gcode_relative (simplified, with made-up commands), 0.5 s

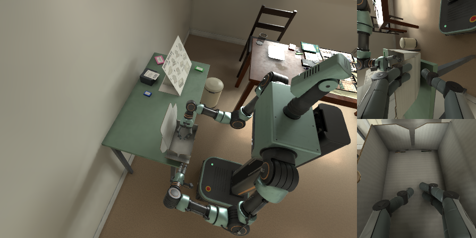R 468 -39 827, 2 62 -78, 100 0 3, 13, tips 0 -14 146, 12 14 146, -12 19 148. L 413 197 894, -6 -80 -60, 5 60 -80, 20, tips 0 19 145, 12 -17 146, -12 -20 147. Base. Camera 408 497 1906, 10 -53 -84, -96 -26 5

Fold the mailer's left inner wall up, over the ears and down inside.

T1 G91 G1 X0.3 Y-0.1 Z-0.2 A0.0 B0.0 C0.0 S12.5
T1 M100 (middle) 0.0 -5.2 -0.6
T2 G91 G1 X60.6 Y-48.4 Z9.0 A1.1 B0.0 C3.1 S20.0
T2 M100 (middle) 0.0 1.6 0.1
